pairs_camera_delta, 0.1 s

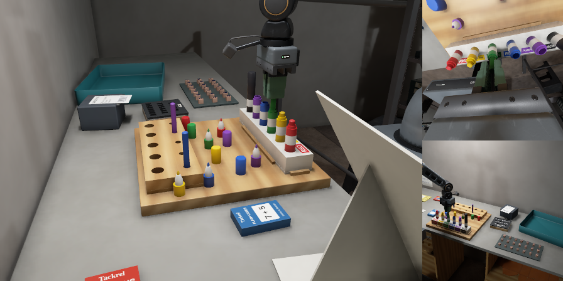R 141 -109 768, 2 91 42, -23 -40 89, 11. Base. Camera 386, -2 -91 -42

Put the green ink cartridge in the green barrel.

position x=+0 y=+18 z=+8 rotation rx=+0.0 ry=-0.1 rz=+0.1 grip=-11 | base forward=+0 left=+0 turn_left=+0.0
